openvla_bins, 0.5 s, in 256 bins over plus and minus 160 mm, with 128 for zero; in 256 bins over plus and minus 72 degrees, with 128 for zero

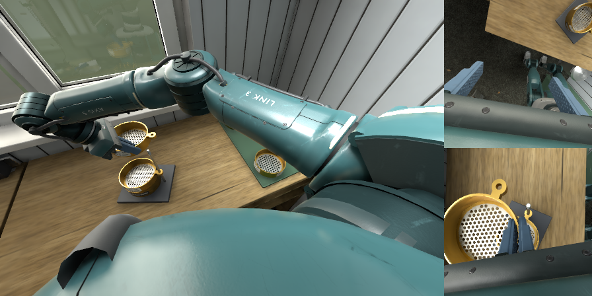R -258 3 492, 40 33 86, 59 62 -51, 4. L -466 57 110, 0 64 77, 86 -39 32, 110. Base. Head -31 51. Camera 1397, 0 -64 -77

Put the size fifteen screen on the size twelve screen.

123 143 117 128 128 128 1 128 128 128 128 128 128 255 128 128 128 128 128
